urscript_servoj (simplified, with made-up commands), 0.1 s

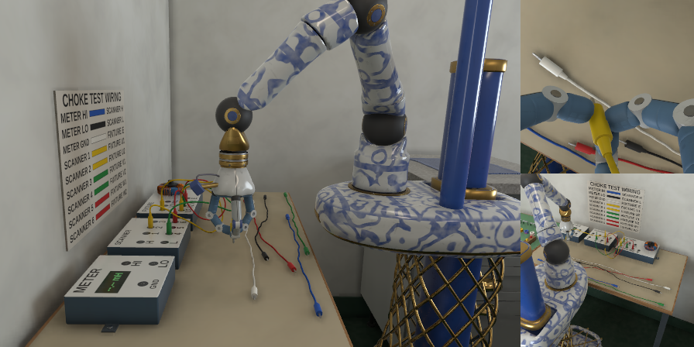R joints -61 40 -41 111 40 44 76, 439 222 905, 0 4 -100, 18 -98 -4, 6, tips 0 -19 131, 5 3 130, -6 3 130. Torso joints 568. Base. Camera 413 1010 1210, -3 -98 -21, -100 3 3
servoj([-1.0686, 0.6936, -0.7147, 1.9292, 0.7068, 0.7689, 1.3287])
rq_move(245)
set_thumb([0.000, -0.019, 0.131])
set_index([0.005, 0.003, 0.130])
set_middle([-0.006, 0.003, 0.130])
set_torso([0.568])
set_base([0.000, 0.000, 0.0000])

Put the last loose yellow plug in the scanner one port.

servoj([-1.0818, 0.6259, -0.8059, 1.9118, 0.5921, 0.8630, 1.3582])
rq_move(255)
set_thumb([0.000, -0.010, 0.125])
set_index([-0.002, -0.004, 0.124])
set_middle([0.002, -0.002, 0.124])
